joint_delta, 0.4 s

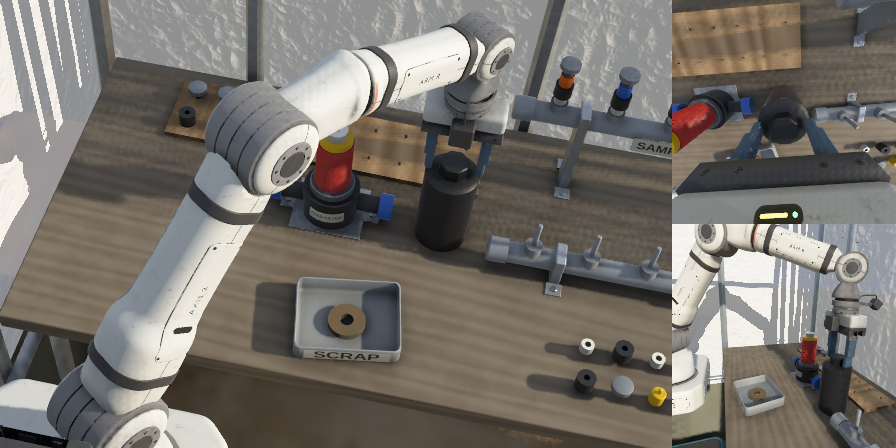R joints 36 31 78 0 72 -36, 544 -355 160, -1 0 -100, 0 -100 0, 62. Torso joints 371. Camera -530 -320 1354, 61 7 -79, 19 -98 6

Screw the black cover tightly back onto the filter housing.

R500500502500498500460
